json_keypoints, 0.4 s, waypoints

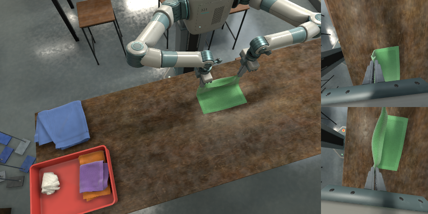R 485 -171 133, 0 7 -100, 100 -1 0, 4. L 486 76 134, 0 -7 -100, 100 -1 0, 4. Base. Camera 1034 -548 1238, -40 8 -91, 28 96 -4
{"right": {"points": [485.5, -179.4, 252.2, 473.0, -170.7, 132.6, 497.2, -171.0, 132.5]}, "left": {"points": [486.4, 83.8, 253.3, 498.6, 75.6, 133.6, 474.3, 75.8, 133.5]}, "base": [0.0, 0.0, 0.000]}

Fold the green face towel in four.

{"right": {"points": [516.7, -177.5, 242.7, 507.5, -169.7, 122.8, 529.5, -169.8, 123.1]}, "left": {"points": [520.7, 85.1, 242.9, 534.0, 77.1, 123.3, 510.6, 77.3, 123.0]}, "base": [0.0, -0.2, 0.000]}
